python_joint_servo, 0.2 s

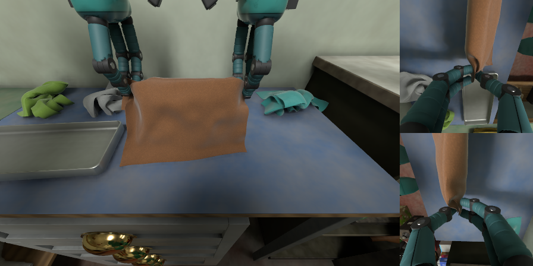R joints 82 41 -66 97 87 -94 70, 438 -81 940, -6 0 -100, 100 1 -6, 1, tips 0 -24 144, 12 -4 144, -12 -7 143. L joints 117 48 -117 100 116 -57 59, 441 126 942, -4 -1 -100, -100 0 4, 0, tips 0 23 144, 12 5 144, -12 5 144. Torso joints 487. Base. Head 0 43. Camera 191 0 1049, 73 0 -68, 0 -100 0
right.servo_j([1.428, 0.724, -1.148, 1.685, 1.521, -1.646, 1.228])
right.gripper.move(0.001)
right.move_thumb(0.000, -0.024, 0.144)
right.move_index(0.012, -0.004, 0.144)
right.move_middle(-0.012, -0.007, 0.143)
left.servo_j([2.040, 0.844, -2.043, 1.753, 2.030, -1.000, 1.033])
left.gripper.move(0.000)
left.move_thumb(0.000, 0.023, 0.144)
left.move_index(0.012, 0.005, 0.144)
left.move_middle(-0.012, 0.005, 0.144)
torso.move(0.487)
base.move(0.000, 0.000, 0.000)
head.move(-0.001, 0.749)

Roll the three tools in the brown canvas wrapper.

right.servo_j([1.454, 0.710, -1.136, 1.616, 1.550, -1.672, 1.182])
right.gripper.move(0.000)
right.move_thumb(0.000, -0.009, 0.139)
right.move_index(0.012, -0.013, 0.139)
right.move_middle(-0.012, -0.014, 0.138)
left.servo_j([2.037, 0.832, -2.017, 1.682, 2.073, -1.064, 0.979])
left.move_thumb(0.000, 0.010, 0.139)
left.move_index(0.012, 0.013, 0.139)
left.move_middle(-0.012, 0.013, 0.139)
